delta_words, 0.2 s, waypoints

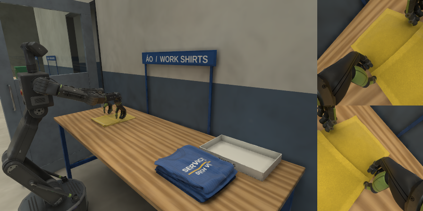R -392 572 1712, -26 94 -21, 53 32 79, 32, tips 15 24 124, 21 70 125, 4 72 125, -13 69 121, -28 71 109. L -545 573 1881, -25 94 -22, -82 -33 -48, 31, tips 15 -24 124, 21 -69 125, 4 -70 125, -13 -68 122, -28 -70 109. Base. Camera 619, -1 26 96, 100 3 0

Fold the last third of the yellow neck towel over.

R right 12 up 11 away 10 tipaway 4 ccw 1 tipright 5 close 10t501510498i500495499m500497499r500497500l500497500 L right 11 up 11 away 11 tipaway 4 tipright 5 close 5t500498500i500501500m500502500r500501500l500501500 B500500500
